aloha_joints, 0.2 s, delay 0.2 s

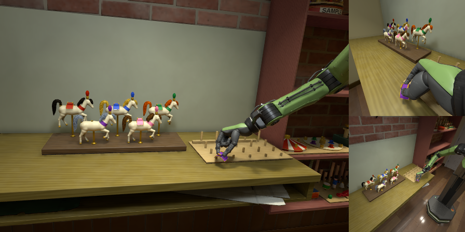R joints -31 50 100 -31 109, 386 -437 59, 44 29 -85, 55 -84 0, 4, tips 15 34 124, 16 61 125, 7 45 62, -10 43 55. Torso joints 811. Base. Camera 750 386 412, -20 -95 -25, -98 19 7
[-0.544, 0.872, 1.752, -0.545, 1.905, 0.04, 0.015, 0.034, 0.124, 0.016, 0.061, 0.125, 0.007, 0.045, 0.062, -0.010, 0.043, 0.055, 0.811, 0.000, 0.000, 0.000]

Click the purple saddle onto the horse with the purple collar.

[-0.496, 0.804, 1.677, -0.400, 1.913, 0.00, 0.016, 0.044, 0.121, 0.017, 0.053, 0.122, 0.007, 0.045, 0.062, -0.010, 0.043, 0.055, 0.811, 0.000, 0.000, 0.000]
